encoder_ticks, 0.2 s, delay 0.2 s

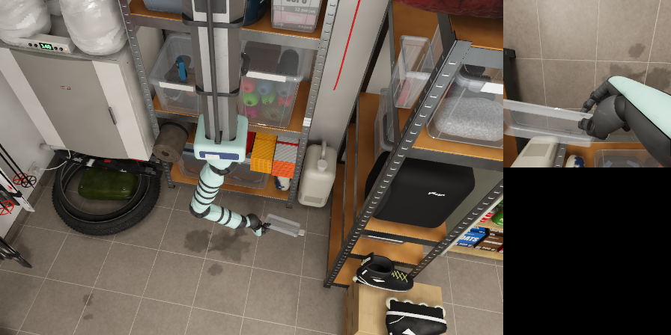R joints 83 -24 82 -18 -38 154, 120 -218 356, 64 -59 -50, -37 34 -87, 0, tips 15 34 124, 21 54 124, 5 45 63, -12 43 55, -28 40 51. Torso joints 155. Base. Camera -903 -138 2341, 58 2 -81, 7 -100 3
2988,1772,2977,1838,1617,3798,0,15,34,124,21,54,124,5,45,63,-12,43,55,-28,40,51,155,0,0,2048

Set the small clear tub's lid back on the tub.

2987,1776,2965,1841,1626,3796,0,23,68,107,19,29,111,5,44,63,-12,42,56,-28,41,51,198,0,0,2048
